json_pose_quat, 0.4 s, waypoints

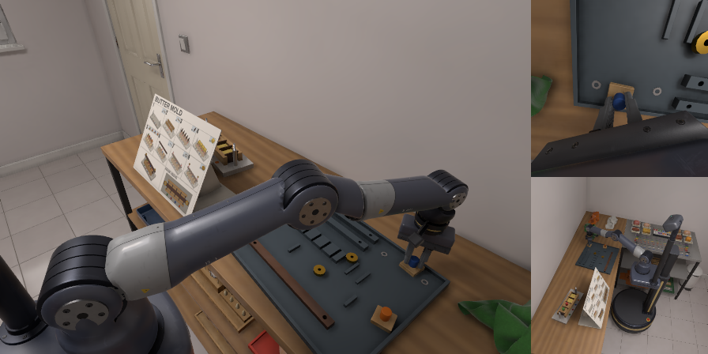R 690 -273 36, 0 0 -100, -34 94 0, 21. Base. Camera 69 -404 649, 55 61 -57, 74 -67 0
{"arm": {"position": [0.690, -0.273, 0.036], "rotation": [0.000, -0.174, 0.985, 0.001], "gripper": 0.021}, "base": [0.000, 0.000, 0.000]}

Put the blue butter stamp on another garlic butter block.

{"arm": {"position": [0.691, -0.273, 0.048], "gripper": 0.011}}
